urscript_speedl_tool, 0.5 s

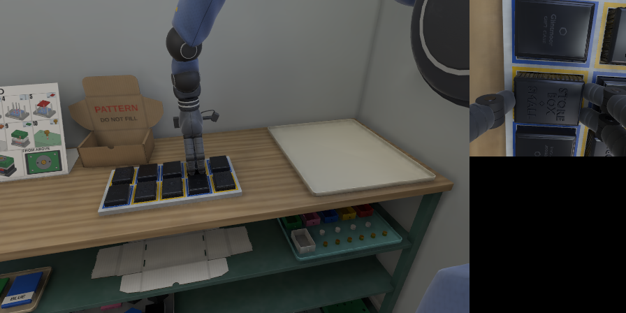R -137 454 775, 0 100 0, 20 0 -98, 72, tips 0 -47 176, 15 47 178, -15 47 178. Base. Camera 498, -1 49 87, 100 2 0

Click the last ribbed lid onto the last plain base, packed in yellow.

speedl(in_tool([0.000, 0.001, 0.014, 0.00, 0.00, 0.00]), a=5)
rq_move(156)
set_thumb([0.000, -0.055, 0.011])
set_index([0.000, 0.044, 0.006])
set_middle([0.000, 0.044, 0.006])
set_base([0.000, 0.000, 0.000])
